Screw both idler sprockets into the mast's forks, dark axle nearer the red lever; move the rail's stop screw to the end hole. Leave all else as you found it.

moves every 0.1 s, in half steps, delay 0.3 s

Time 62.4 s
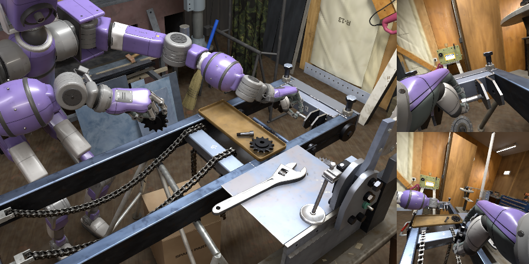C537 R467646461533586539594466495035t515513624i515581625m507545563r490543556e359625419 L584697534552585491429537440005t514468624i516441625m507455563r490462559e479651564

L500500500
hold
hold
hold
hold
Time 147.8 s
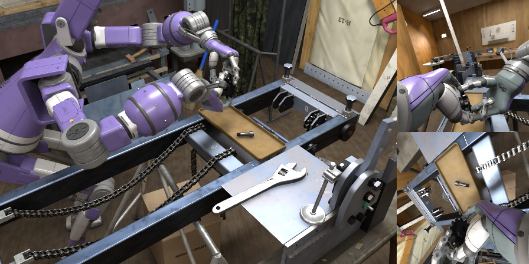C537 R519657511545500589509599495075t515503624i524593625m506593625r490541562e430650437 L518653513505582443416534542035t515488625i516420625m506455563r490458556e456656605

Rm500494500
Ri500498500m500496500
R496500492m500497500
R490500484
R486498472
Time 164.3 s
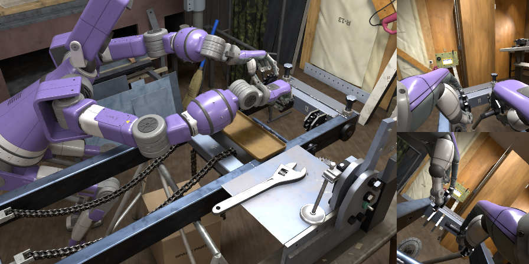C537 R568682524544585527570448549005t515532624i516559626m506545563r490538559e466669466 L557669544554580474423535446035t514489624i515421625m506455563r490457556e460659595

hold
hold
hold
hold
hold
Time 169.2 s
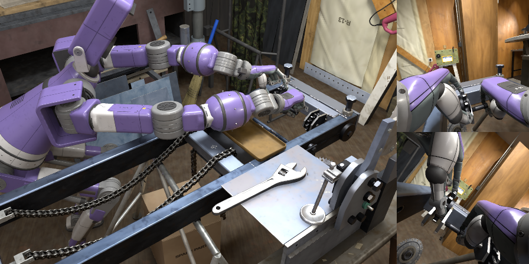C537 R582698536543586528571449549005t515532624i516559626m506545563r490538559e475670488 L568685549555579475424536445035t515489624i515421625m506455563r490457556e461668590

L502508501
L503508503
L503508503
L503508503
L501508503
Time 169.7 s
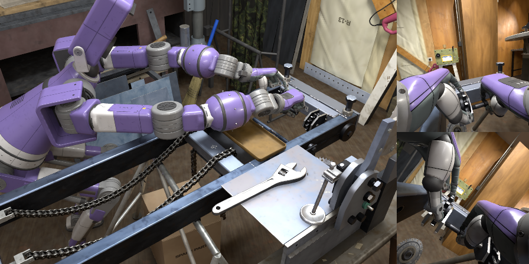C537 R582698536543586528571449549005t515532624i516559626m506545563r490538559e475670488 L569687549555579475424536445035t515489624i515421625m506455563r490457556e461669589

L501508503
L503508503
L503508503
L503508503
L503508503
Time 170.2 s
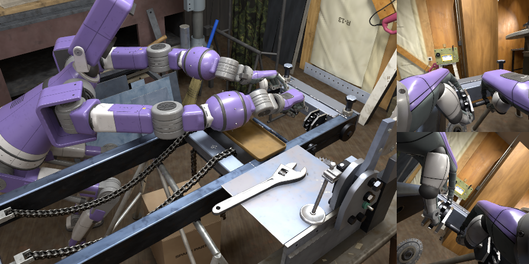C537 R582698536543586528571449549005t515532624i516559626m506545563r490538559e475670488 L570690550556579475424536445035t515489624i515421625m506455563r490457556e461671589

L501506503
L502504501
L501502503
L500500500
hold
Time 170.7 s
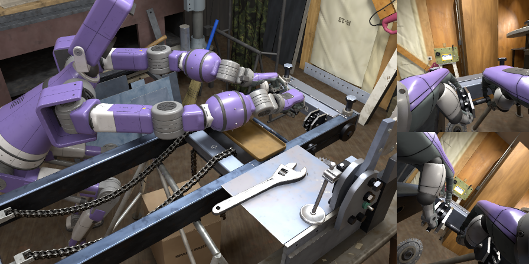C537 R582698536543586528571449549005t515532624i516559626m506545563r490538559e475670488 L571693550555579475424536445035t515489624i515421625m506455563r490457556e461672589

hold
R497498501
R495498503
R495496503
R497496501
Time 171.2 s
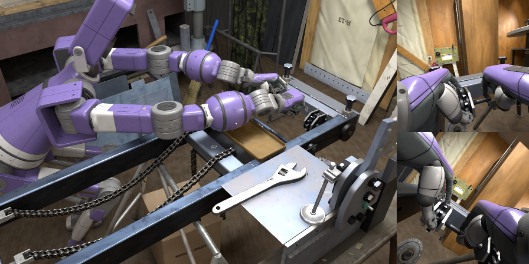C537 R582698536543586528571449549005t515532624i516559626m506545563r490538559e475670488 L571694551555579475424536445035t515489624i515421625m506455563r490457556e461673588

hold
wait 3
R497498501
hold
R498498499
R498498499
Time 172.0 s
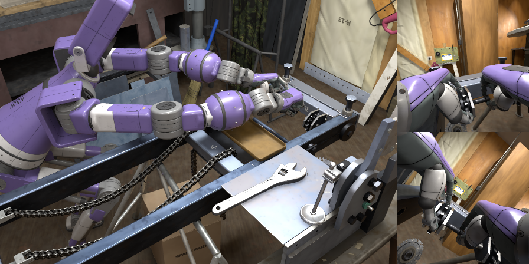C537 R582697536543586528571449549005t515532624i516559626m506545563r490538559e475669487 L571694551556579475424536445035t515489624i515421625m506455563r490457556e461673588

R497498501
R497498503
R497500503
R497500503
R495500503 Lt501480497
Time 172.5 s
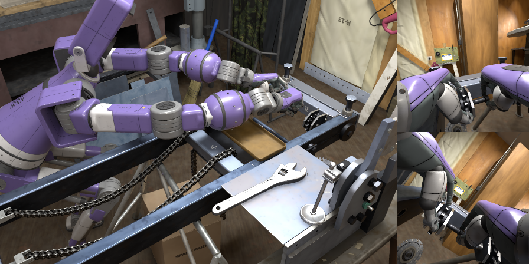C537 R581697537543586528571449549005t515532624i516559626m506545563r490538559e475668486 L571694551556579475424536445035t515489624i515421625m506455563r490457556e461673588

R494498504
R494498506
R494498511
R492500510
R492500512
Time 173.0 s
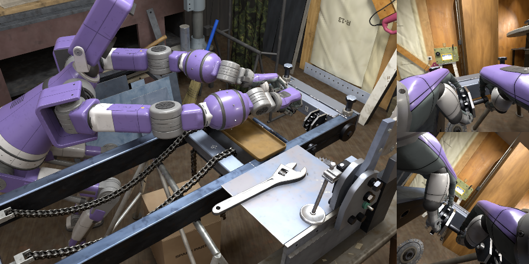C537 R580697537543586528571449549005t515532624i516559626m506545563r490538559e474668485 L571694551556579475424536445035t514489624i515421625m506455563r490457556e461673588

R500498500500500500500
R503498499500498500500 Lt504480498
R500500500
hold
hold
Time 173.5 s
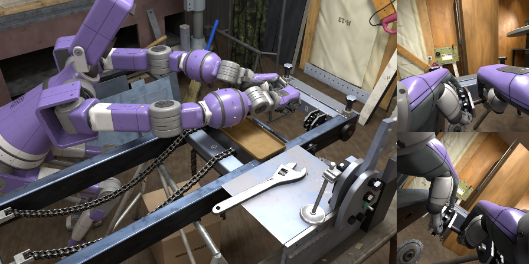C537 R580697538544586527571448548004t514533624i515560626m506545563r490538559e474666485 L571694551556579475424536445035t513489624i515421625m506455563r490457556e461673588

hold
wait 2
R500500500502500501500
hold
R502500501
hold
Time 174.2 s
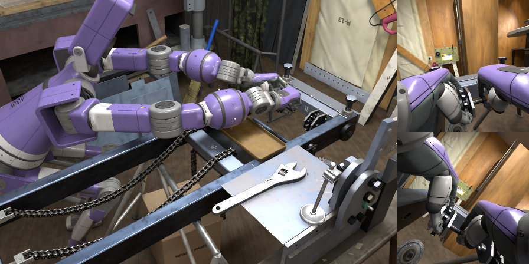C537 R580697538543586528570448549004t514533624i515560626m506545563r490538559e474667485 L571694551555579475424536445035t513489624i515421625m506455563r490457556e461673588

R499500502
hold
R497500503
R496498505
R496498505 Lt505480498
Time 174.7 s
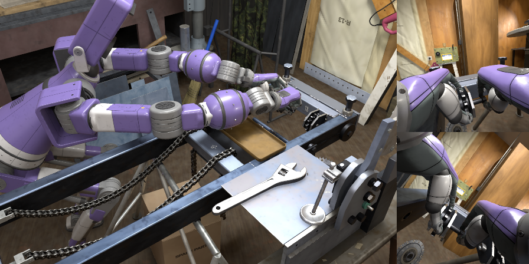C537 R580697539543586529571448548004t514533624i515560626m506545563r490538559e474668485 L571694551556579475424536445035t514489624i515421625m506455563r490457556e461673588

R496500507
R500500500
hold
hold
hold
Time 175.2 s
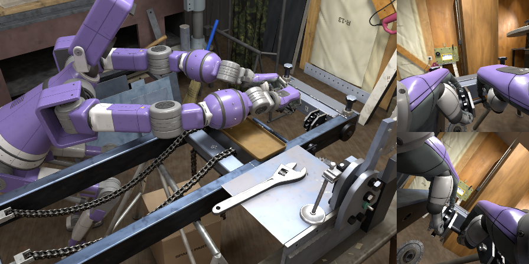C537 R580697539543585528571448548004t513533624i515560626m506545563r490538559e474667485 L571694551555579475424536445035t514489624i515421625m506455563r490457556e461673588

Lt502480497
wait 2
R501500498
hold
R501498498498506499500
R499498497496510499500
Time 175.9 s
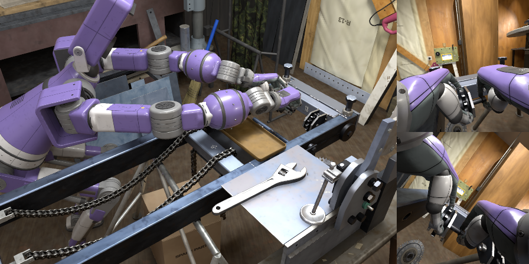C537 R580697539543586529571448548004t514533624i515560626m506545563r490538559e474668485 L571694551555579475424536445035t515489624i515421625m506455563r490457556e461673588

hold
hold
hold
R500500500
hold
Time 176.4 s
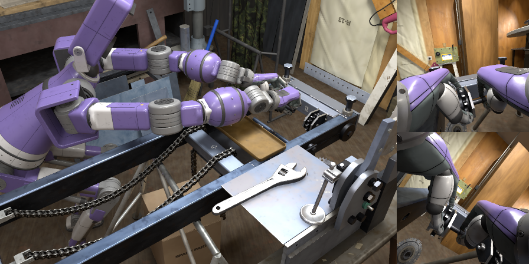C537 R580697538545586525572449546004t514533624i515560626m506545563r490538559e474665485 L571693551556579475424536445035t515489624i515421625m506455563r490457556e461673588

hold
Lt501480497
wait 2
R497500501 L499500502
hold
R497498501
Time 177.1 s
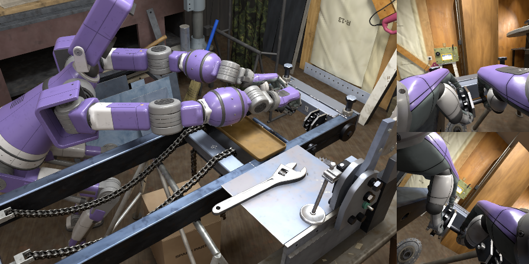C537 R580697538545586525572449546004t514533624i515560626m506545563r490538559e474665485 L571694551556579475424536445035t515489624i515421625m506455563r490457556e461673588

R497498503 L498496499
hold
R497498503
R496498505
hold
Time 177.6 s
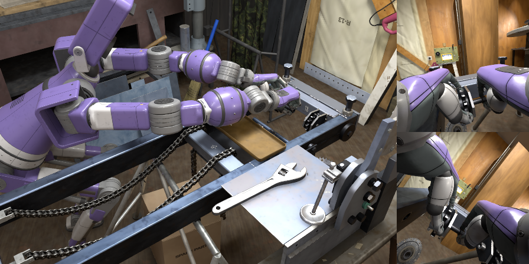C537 R580697538545586525572449546004t514533624i515560626m506545563r490538559e474664485 L571694551556579475424536445035t515489624i515421625m506455563r490457556e461673589

R496500507
R500500500
R500500500500500500500
hold
hold
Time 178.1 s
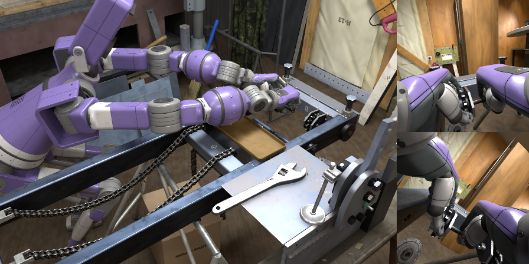C537 R579697539545586525573449546004t513533624i515560626m506545563r490538559e474664485 L571694551556579475424536445035t515489624i515421625m506455563r490457556e461673589

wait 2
R500500500
R503498499 L500500500
hold
R501498498
hold
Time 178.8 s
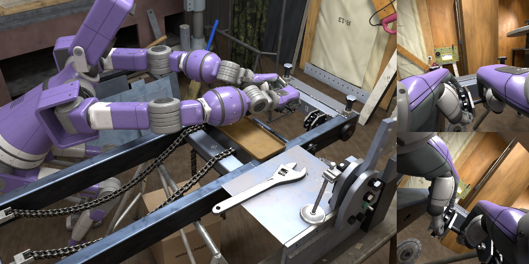C537 R580697538545586525573449546004t514533624i515560626m506545563r490538559e474664485 L571694551556579475424536445035t515489624i515421625m506455563r490457556e461673589

hold
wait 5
R498500499
hold
R497498501
hold
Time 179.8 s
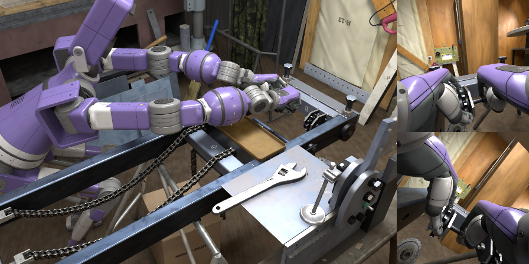C537 R580697538545586525573449546004t514533624i515560626m506545563r490538559e474664485 L571694551556579475424536445035t515489624i515421625m506455563r490457556e461673588

R497498501
R497500501
R497500503
Lt500480497
R497498503
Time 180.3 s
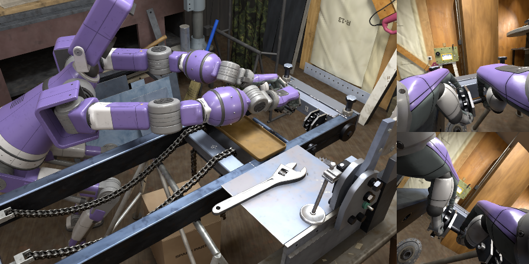C537 R579697538545586525573449546004t514533624i515560626m506545563r490538559e474664485 L571694551556579475424536445035t515489624i515421625m506455563r490457556e461673588

R496498505
R496500507 L499498502
R496500507
R497498503
R497498503 Lt502480498
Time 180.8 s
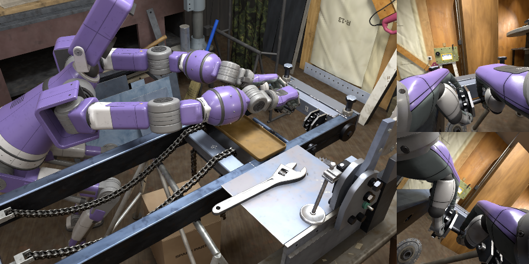C537 R579697539545586525573449546004t514533624i515560626m506545563r490538559e473663484 L571694551556579475424536445035t513489624i515421625m506455563r490457556e461673588

R496498505
R496500505
R496500507
R493500508
R500498500
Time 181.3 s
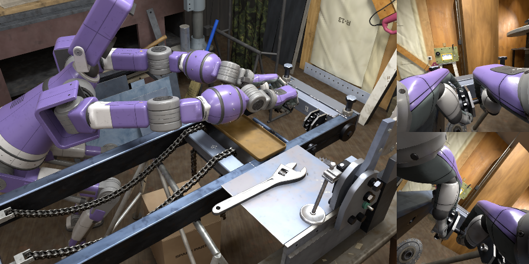C537 R578697540545586525573449546004t514533624i515560626m506545563r490538559e473662485 L571694551556579475424536445035t513489624i515421625m506455563r490457556e461673588

hold
hold
hold
hold
hold
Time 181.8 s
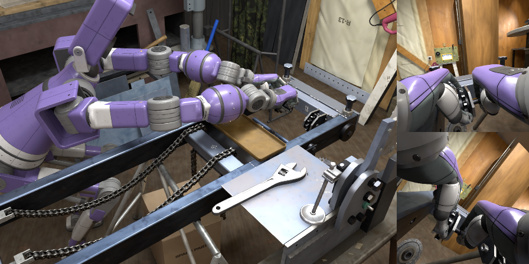C537 R578697541545586525573449546004t514533624i515560626m506545563r490538559e473662485 L571694551556579475424536445035t514489624i515421625m506455563r490457556e461673588

hold
hold
L498496499
Lt503480497
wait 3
R497498501
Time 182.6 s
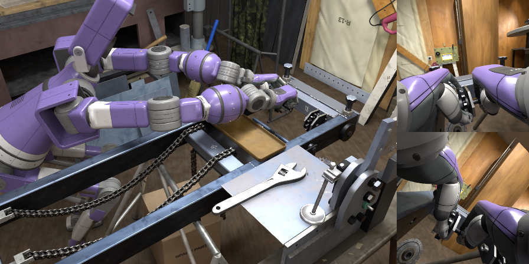C537 R578697541545586525573449546004t514533624i515560626m506545563r490538559e473662485 L571694551556579475424536445035t514489624i515421625m506455563r490457556e461673589

hold
R497498503
R496500505
R496500507
R493500508
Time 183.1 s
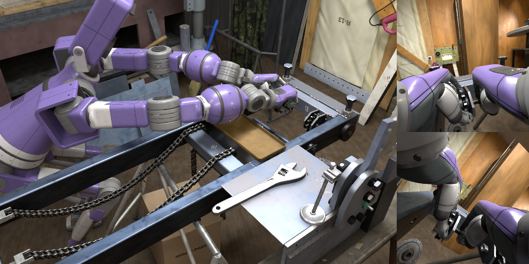C537 R578697541545586525573449546004t514533624i515560626m506545563r490538559e473662485 L571694551556579475424536445035t514489624i515421625m506455563r490457556e461673589

R500498500500500500500
hold
hold
hold
hold
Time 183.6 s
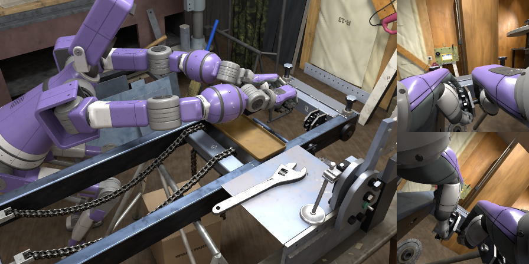C537 R578697541545586525573449546004t514533624i515560626m506545563r490538559e473661485 L571694551556579475424536445035t514489624i515421625m506455563r490457556e461673589

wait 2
R497500501
L498500499
hold
R497498501500498500500
L498498499
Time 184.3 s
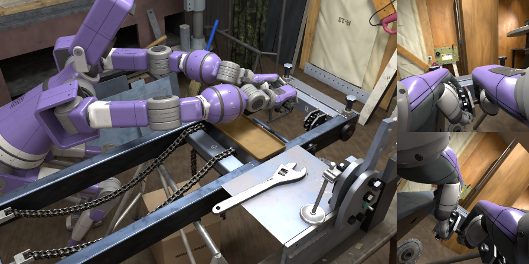C537 R578697541545586525573448545004t514533624i515560626m506545563r490538559e473661485 L571694551556579475424536445035t514489624i515421625m506455563r490457556e461673589

hold
hold
hold
hold
hold
L498496499
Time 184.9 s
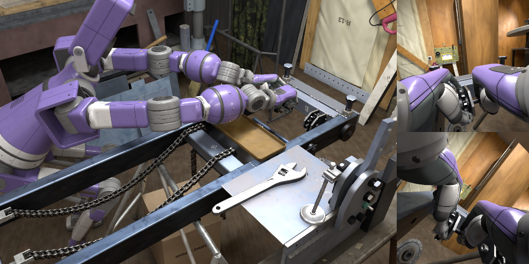C537 R578697541545586525572448546004t513533624i515560626m506545563r490538559e473662484 L571694551556579475424536445035t514489624i515421625m506455563r490457556e461673589

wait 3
R499500504
hold
R499500502
hold
hold
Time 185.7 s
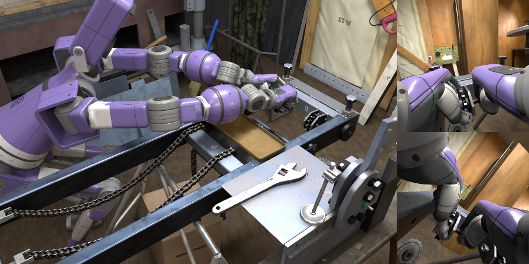C537 R578697541545586525572448546004t513533624i515560626m506545563r490538559e473662484 L571694551556579475424536445035t514489624i515421625m506455563r490457556e461673589

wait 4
L501496503
hold
hold
L500496500
R499498504 L500494500
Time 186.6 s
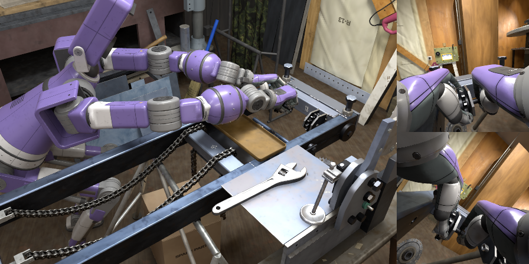C537 R578697541545586525572449546004t514533624i515560626m506545563r490538559e473662484 L571694551555579475424536445035t514489624i515421625m506455563r490457556e461673589

hold
R499498502 L498496499
L496498499
R498500499
L498500499
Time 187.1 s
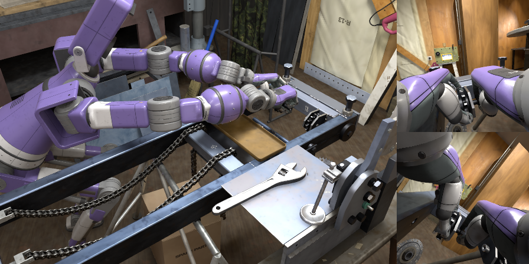C537 R578697541545586525572449546004t514533624i515560626m506545563r490538559e473662485 L571694551556579475424536445035t514489624i515421625m506455563r490457556e461673588

L498500499
R499500502 L498500499
L500500500
hold
R497498501 L499498502
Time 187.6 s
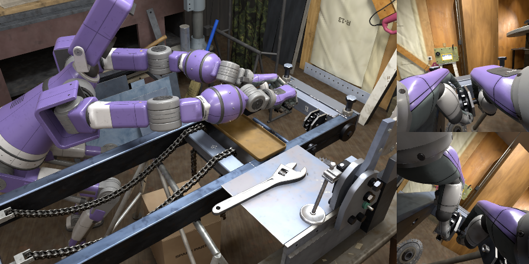C537 R578697541545586525572448546004t514533624i515560626m506545563r490538559e473662485 L571694550556579475424536445035t514489624i515421625m506455563r490457556e461673589

L499496502
hold
R499500502 L500496500
hold
R497500501
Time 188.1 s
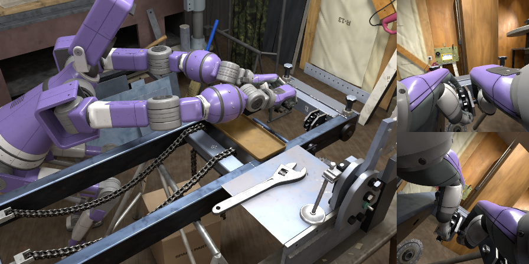C537 R577697542545586525572448546004t514533624i515560626m506545563r490538559e473661485 L571694551556579475424536445035t514489624i515421625m506455563r490457556e461673589

R497498501
hold
R499500502
R497500501
R497500503
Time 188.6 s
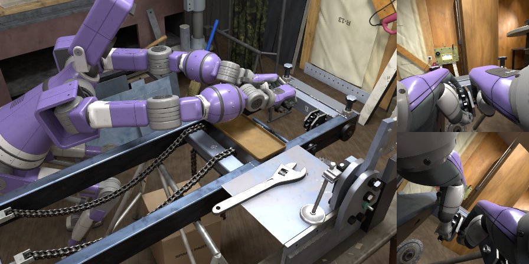C537 R577697542545586525572448546004t514533624i515560626m506545563r490538559e473661485 L571694551556579475424536445035t514489624i515421625m506455563r490457556e461673589

R497498503
R496498505
R496498505
hold
R497500503
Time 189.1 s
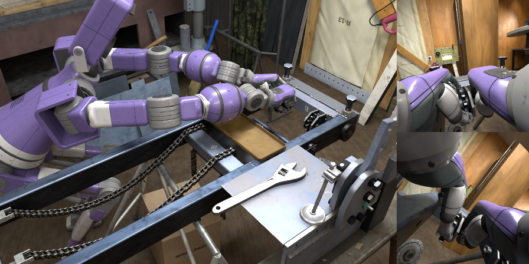C537 R577697543545586525572449546004t514533624i515560626m506545563r490538559e473660485 L571694551556579475424536445035t514489624i515421625m506455563r490457556e461673589

hold
R497500503
R497500503
R496498505
R500498500
